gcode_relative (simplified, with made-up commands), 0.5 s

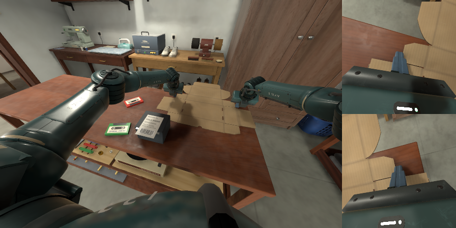R 735 -190 16, 53 -5 -85, -3 -100 3, 0. L 736 192 16, 54 5 -84, 5 -100 -3, 0. Base. Head 17 41. Camera 108 25 415, 72 22 -66, 29 -96 0

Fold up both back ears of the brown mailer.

T1 G91 G1 X0.3 Y0.5 Z0.0 A0.0 B-0.3 C-0.2 S0.0
T2 G91 G1 X-0.6 Y-15.6 Z33.0 A-23.1 B0.0 C0.0 S0.0
